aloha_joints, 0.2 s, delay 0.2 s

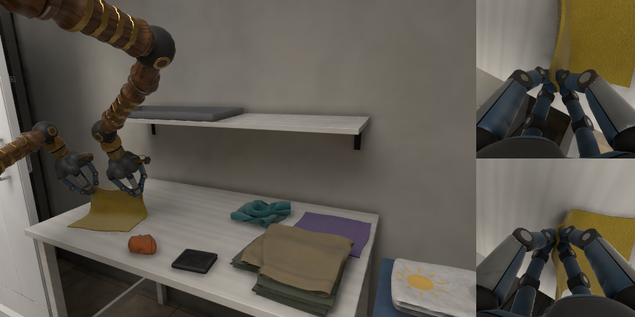R joints 4 79 -126 82 53 -55 -48, 707 89 115, 40 0 -92, -79 50 -35, 2, tips 0 -10 179, 12 3 180, 2 11 183, -13 -4 181. L joints 15 1 -4 107 12 -84 49, 648 289 114, 43 -13 -90, -49 -86 -11, 1, tips 0 11 180, 13 -3 180, 1 -9 183, -12 3 181. Torso joints 543. Base. Camera -153 -836 545, 85 46 -25, 47 -88 -3
[0.257, 0.009, -0.073, 1.871, 0.206, -1.463, 0.860, 0.01, 0.000, 0.011, 0.180, 0.013, -0.003, 0.180, 0.001, -0.009, 0.183, -0.012, 0.003, 0.181, 0.063, 1.386, -2.193, 1.436, 0.925, -0.965, -0.843, 0.01, 0.000, -0.010, 0.179, 0.012, 0.003, 0.180, 0.002, 0.011, 0.183, -0.013, -0.004, 0.181, 0.543, 0.000, 0.000, 0.000]

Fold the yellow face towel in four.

[0.255, -0.090, -0.073, 1.945, 0.199, -1.345, 0.813, 0.00, 0.000, -0.007, 0.169, -0.013, 0.000, 0.163, 0.000, 0.022, 0.165, 0.015, 0.000, 0.163, 0.092, 1.371, -2.224, 1.556, 0.722, -1.037, -0.631, 0.00, 0.000, 0.007, 0.169, -0.013, 0.000, 0.163, 0.000, -0.020, 0.164, 0.015, 0.000, 0.163, 0.542, 0.000, 0.000, 0.000]
